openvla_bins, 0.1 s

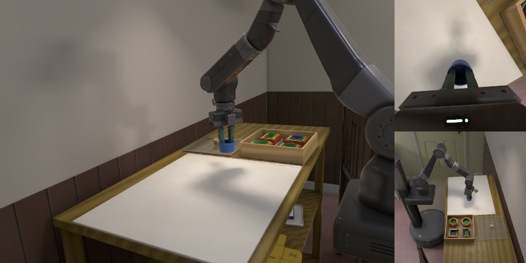R 105 44 1094, 6 97 23, 92 -15 37, 24. Base. Camera 1243, -6 -97 -24

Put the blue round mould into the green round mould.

140 124 142 128 128 128 59 128 128 128
